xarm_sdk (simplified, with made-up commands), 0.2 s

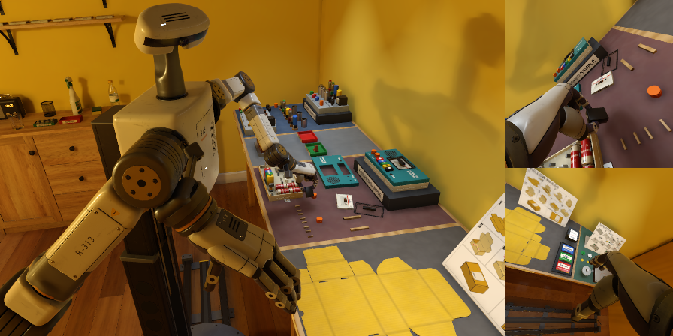R 326 -502 491, 0 0 -100, 100 0 0, 96, tips 15 -12 123, 21 106 124, 4 106 125, -13 107 122, -28 104 102. L 396 431 80, 12 19 -97, -93 -32 -18, 14, tips 16 -26 124, 15 -66 125, 7 -45 63, -11 -43 56, -22 -42 51. Base. Camera 408 -871 891, -16 86 -48, 99 16 -5
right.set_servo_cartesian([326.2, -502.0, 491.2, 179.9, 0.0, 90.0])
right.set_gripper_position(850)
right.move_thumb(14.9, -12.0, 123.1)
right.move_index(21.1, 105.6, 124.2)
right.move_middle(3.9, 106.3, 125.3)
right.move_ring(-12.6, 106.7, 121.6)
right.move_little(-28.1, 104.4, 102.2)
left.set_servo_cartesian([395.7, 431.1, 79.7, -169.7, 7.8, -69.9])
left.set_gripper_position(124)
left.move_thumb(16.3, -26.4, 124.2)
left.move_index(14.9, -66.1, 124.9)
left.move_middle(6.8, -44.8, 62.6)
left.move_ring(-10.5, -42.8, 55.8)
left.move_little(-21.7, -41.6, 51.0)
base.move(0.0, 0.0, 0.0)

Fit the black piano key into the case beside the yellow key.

right.set_servo_cartesian([326.2, -502.0, 491.2, 180.0, 0.0, 90.0])
left.set_servo_cartesian([342.7, 462.1, 86.4, -169.7, 19.2, -70.9])
left.set_gripper_position(4)
left.move_thumb(17.8, -44.1, 119.2)
left.move_index(17.2, -50.2, 119.9)
left.move_ring(-10.8, -43.1, 55.4)
left.move_little(-21.3, -41.5, 51.1)
base.move(0.1, -0.1, 0.0)
